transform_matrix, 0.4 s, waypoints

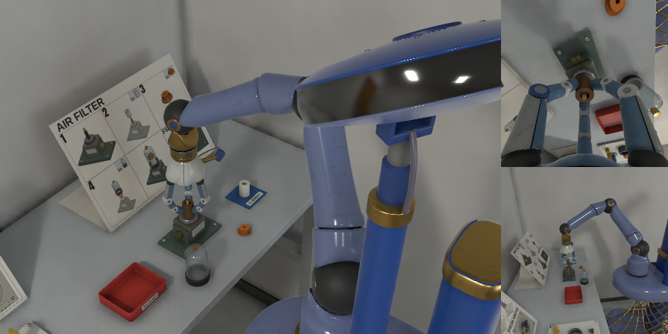R 522 -97 100, -1 1 -100, -61 80 1, 24, tips 0 -19 146, 17 10 146, -18 10 146. Base. Camera -275 736 1138, 46 -63 -63, -81 -59 0
matrix: -0.796 -0.606 -0.009 0.522 -0.606 0.796 0.010 -0.097 0.001 0.014 -1.000 0.100; gripper: 0.024; thumb: 0.000 -0.019 0.146; index: 0.017 0.010 0.146; middle: -0.018 0.010 0.146
base: 0.000 0.000 0.000

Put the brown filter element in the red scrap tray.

matrix: -0.796 -0.605 -0.009 0.521 -0.606 0.796 0.010 -0.093 0.001 0.013 -1.000 0.153; gripper: 0.008; thumb: 0.000 -0.014 0.144; index: 0.012 0.007 0.144; middle: -0.011 0.006 0.143
